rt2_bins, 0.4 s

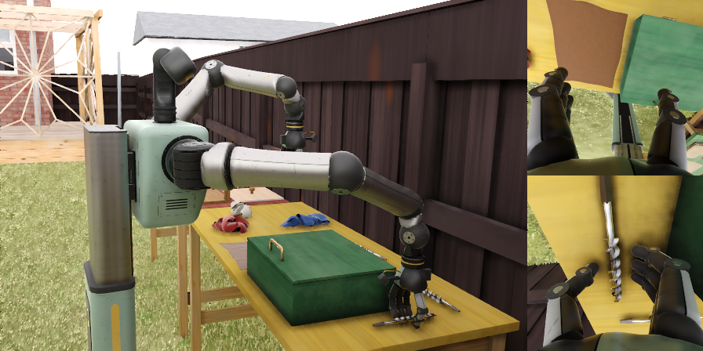R 623 -399 18, 1 0 -100, 11 99 0, 47, tips 0 -33 145, 23 32 146, 0 32 146, -23 32 146. L 542 141 337, 0 0 -100, 0 -100 0, 126, tips 0 76 145, 23 -74 147, 0 -74 147, -23 -74 147. Base. Camera -266 -1381 634, 41 90 -18, 91 -41 1

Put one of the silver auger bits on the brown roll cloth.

0 127 128 129 128 128 128 177 128 132 128 128 125 128 128 125 128 128 125 128 128 128 128 128 128 128 0 128 128 128 128 128 128 128 128 128 128 128 128 128 128 128
